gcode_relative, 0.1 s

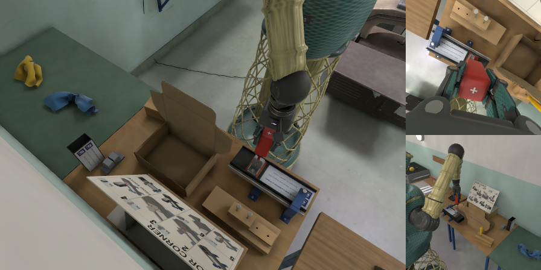R 653 84 325, 0 -2 -100, 10 -99 2, 42. Base. Camera 1102 125 988, -46 -27 -84, -51 86 0

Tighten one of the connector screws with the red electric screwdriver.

G91 G1 X-1.4 Y-0.6 Z-11.5 A0.0 B0.0 C0.0 S31.6
